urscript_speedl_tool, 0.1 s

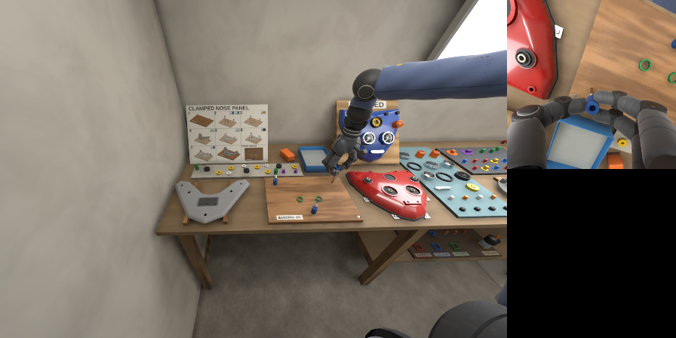R 361 508 603, -1 100 0, -94 0 -33, 8, tips 0 -18 159, 15 13 160, -15 12 160. Base. Camera 600, 0 64 77, 100 0 0

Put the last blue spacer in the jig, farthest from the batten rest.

speedl(in_tool([-0.001, 0.000, 0.021, 0.00, 0.00, 0.00]), a=5)
rq_move(255)
set_thumb([0.000, 0.000, 0.000])
set_index([0.000, 0.000, 0.000])
set_middle([0.000, 0.000, 0.000])
set_base([0.000, 0.000, 0.00])
